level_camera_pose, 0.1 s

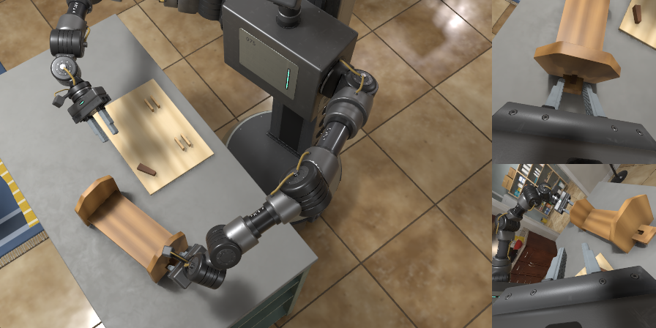R -367 1310 739, 56 37 -74, -76 58 -28, 30. L -173 1448 417, -44 83 34, 62 1 78, 36. Base. Camera 1544, 1 90 44, 100 -1 0
R408828435556537426424558472030 L457862354456583534562501578036 B500500500

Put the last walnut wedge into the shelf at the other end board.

L460849355456584533561500579036
